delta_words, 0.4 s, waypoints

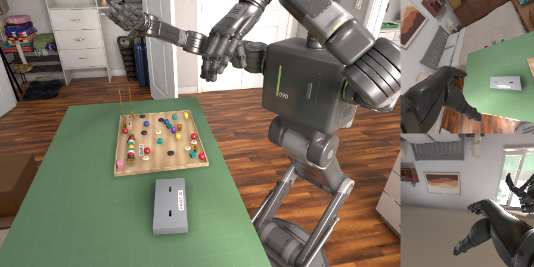R -270 98 913, -53 -71 -46, 32 33 -89, 96, tips 15 -12 123, 21 106 124, 4 106 125, -13 107 122, -28 104 102. L 56 204 638, 0 100 0, 77 0 64, 96, tips 15 12 123, 21 -106 124, 4 -106 125, -13 -107 122, -28 -104 102. Base. Camera 643, 0 51 86, 100 0 0

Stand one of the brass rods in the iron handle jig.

R left 77 down 56 away 69 tipnear 24 cw 4 tipright 55t500500500 L right 0 B500500500
